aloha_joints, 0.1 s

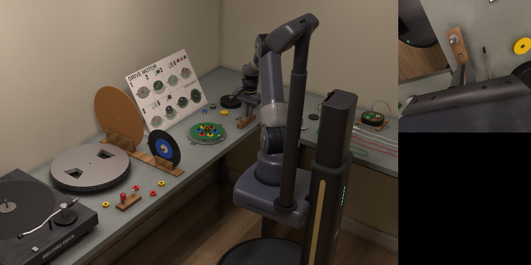R joints 49 38 88 0 54 46, 360 -343 40, 0 0 -100, 100 -8 0, 8. Torso joints 428. Base. Camera -624 1637 1261, 46 -72 -51, -84 -54 0
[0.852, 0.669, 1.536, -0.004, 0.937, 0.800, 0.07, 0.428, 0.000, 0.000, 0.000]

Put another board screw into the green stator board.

[0.851, 0.665, 1.533, -0.005, 0.944, 0.800, 0.00, 0.428, 0.000, 0.000, 0.000]
